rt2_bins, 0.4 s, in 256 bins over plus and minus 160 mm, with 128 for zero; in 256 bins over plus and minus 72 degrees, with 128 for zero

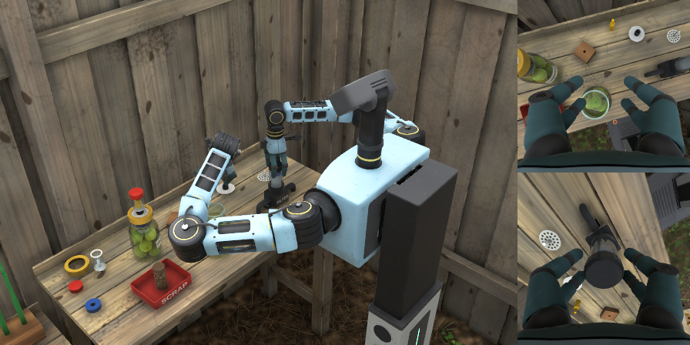R 519 -149 148, 0 0 -100, -85 53 0, 55, tips 19 -35 131, 19 35 131, -19 35 131, -19 -35 131. L 510 142 257, 48 -15 -86, -30 -95 0, 54, tips 19 35 131, 19 -35 131, -19 -35 131, -19 35 131. Base. Camera -592 1031 1278, 58 -57 -58, -72 -70 -3

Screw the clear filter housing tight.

0 128 128 128 128 128 128 151 128 132 128 128 124 128 128 124 128 128 132 128 128 128 128 128 128 128 131 128 128 128 128 128 128 128 128 128 128 128 128 128 128 128
